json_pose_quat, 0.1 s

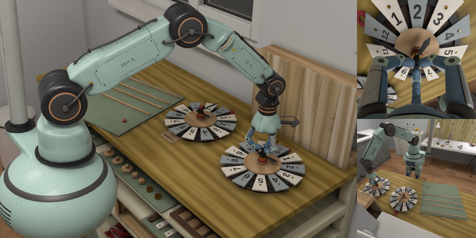R 580 -202 80, 2 0 -100, -98 -20 -2, 12, tips 0 -13 131, 12 6 131, -13 7 131. Base. Camera -432 -1060 974, 52 68 -51, 79 -61 0
{"arm": {"position": [0.580, -0.202, 0.080], "rotation": [0.005, -0.774, 0.634, -0.009], "gripper": 0.012, "thumb": [0.000, -0.013, 0.131], "index": [0.012, 0.006, 0.131], "middle": [-0.013, 0.007, 0.131]}, "base": [0.000, 0.000, 0.000]}

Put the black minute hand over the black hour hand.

{"arm": {"position": [0.579, -0.202, 0.077], "rotation": [0.004, -0.774, 0.634, -0.008], "gripper": 0.016, "thumb": [0.000, -0.015, 0.131], "index": [0.012, 0.007, 0.131]}}
